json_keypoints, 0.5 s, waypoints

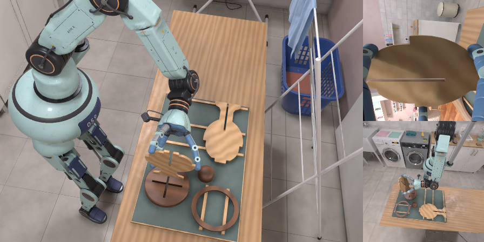R 470 -186 1087, 19 -95 -25, 39 30 -87, 142, tips 0 -85 144, 72 41 145, -75 42 144. Base. Camera 658 -655 1977, -18 56 -81, 93 37 5
{"arm": {"points": [447.5, -71.9, 1116.9, 438.4, -210.5, 1157.8, 502.2, -161.4, 1017.1], "thumb": [0.0, -84.8, 144.3], "index": [72.2, 41.0, 145.2], "middle": [-75.1, 42.0, 143.9]}, "base": [0.0, 0.0, 0.000]}

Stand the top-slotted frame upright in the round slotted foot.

{"arm": {"points": [446.1, -75.1, 1099.9, 438.5, -210.7, 1146.9, 501.2, -170.3, 1007.4], "thumb": [-1.0, -69.8, 148.4], "index": [55.5, 34.6, 150.1], "middle": [-54.8, 27.4, 151.0]}}
